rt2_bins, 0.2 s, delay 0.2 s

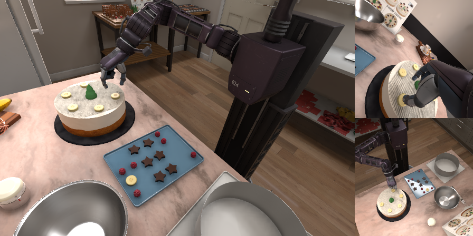R 551 -199 169, 3 0 -100, 100 0 3, 25, tips 13 13 104, 13 66 105, 6 36 62, -8 34 56, -18 33 50. Base. Camera 705 366 527, -47 -59 -66, -83 54 11

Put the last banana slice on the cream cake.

0 139 170 128 128 129 169 175 128 128 128 128 128 128 128 128 128 128 128 128 128 128 128 128 128 128
